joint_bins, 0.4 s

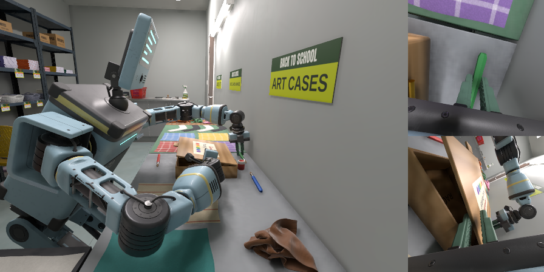R joints 105 32 -80 101 -36 32 -150, 485 72 89, -13 98 -14, 19 16 97, 17. L joints 134 42 -104 65 96 -79 -62, 674 369 23, 13 1 -99, 99 10 13, 15. Torso joints 274. Base. Camera 502 -790 398, -3 97 -23, 100 3 2

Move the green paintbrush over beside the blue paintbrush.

128 128 128 128 128 128 128 38 147 129 133 136 130 107 136 26 128 128 128 128
